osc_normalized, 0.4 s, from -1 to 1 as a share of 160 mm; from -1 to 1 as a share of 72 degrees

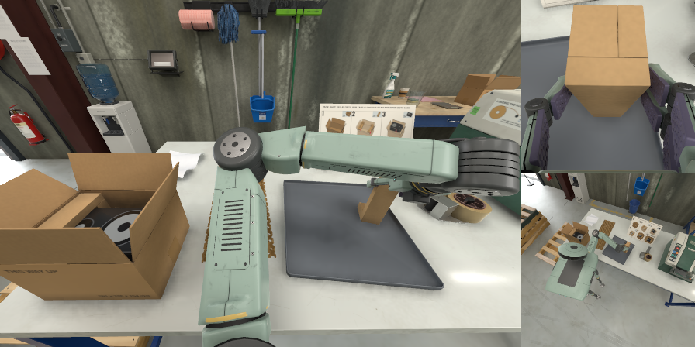R 538 -444 148, 64 -33 -70, -45 -89 1, 72. Base. Head -12 35. Camera 242 -18 456, 80 -17 -57, -21 -98 0

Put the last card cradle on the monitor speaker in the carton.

[-0.055, 0.033, -0.106, -0.170, -0.336, 0.001, -0.21, 0.000, 0.000, 0.000, 0.000, 0.000]
